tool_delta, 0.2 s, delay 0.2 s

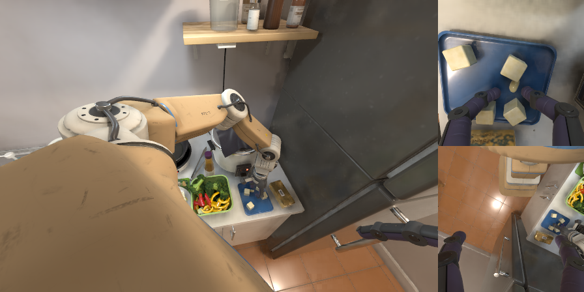R 248 231 -6, 0 100 0, -58 0 81, 126, tips 0 -74 146, 0 74 147. L 171 683 339, 0 100 0, -34 0 94, 29, tips 0 23 146, 0 -23 147. Base. Head 54 47. Camera 704, 0 73 68, 100 0 0

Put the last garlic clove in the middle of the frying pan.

R500500500500500500500i500500500 L503496501500500515499t500500500i500499500 E500500
